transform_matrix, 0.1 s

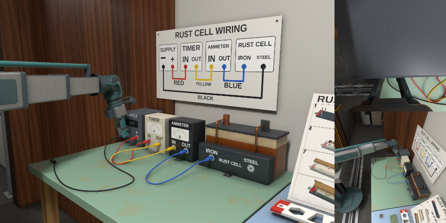R 810 254 852, 27 0 -96, 0 -100 0, 11. Camera 102 -687 1141, 71 68 -16, 69 -72 0
matrix: 0.962 -0.002 0.273 0.810 -0.001 -1.000 -0.004 0.254 0.273 0.004 -0.962 0.852; gripper: 0.011

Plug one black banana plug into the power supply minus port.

matrix: 0.958 -0.002 0.286 0.820 -0.003 -1.000 0.001 0.254 0.286 -0.002 -0.958 0.852; gripper: 0.000
